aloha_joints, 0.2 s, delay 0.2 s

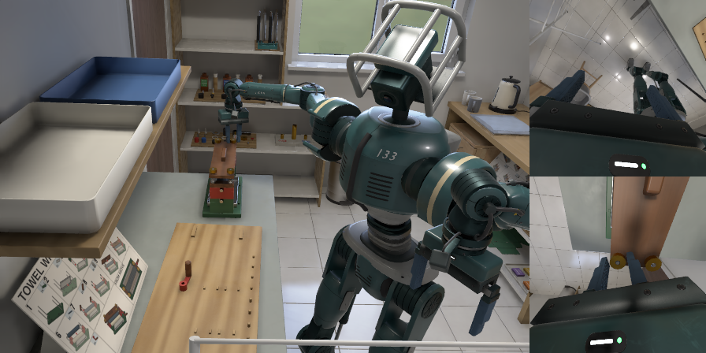R joints 94 122 -94 75 -92 89 -125, 91 -737 196, 0 0 -100, 98 -21 0, 32. L joints 19 104 6 121 115 -104 33, 298 388 370, 0 0 -100, 0 -100 0, 110. Torso joints 485. Base. Camera 864 690 887, -48 -74 -47, -85 53 4
[0.326, 1.812, 0.105, 2.116, 2.005, -1.811, 0.572, 1.00, 1.645, 2.131, -1.636, 1.304, -1.613, 1.560, -2.184, 0.29, 0.485, 0.000, 0.000, 0.000]

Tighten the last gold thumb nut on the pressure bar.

[0.324, 1.813, 0.107, 2.116, 2.006, -1.810, 0.571, 1.00, 1.636, 2.130, -1.634, 1.304, -1.605, 1.554, -2.532, 0.00, 0.485, 0.000, 0.000, 0.000]
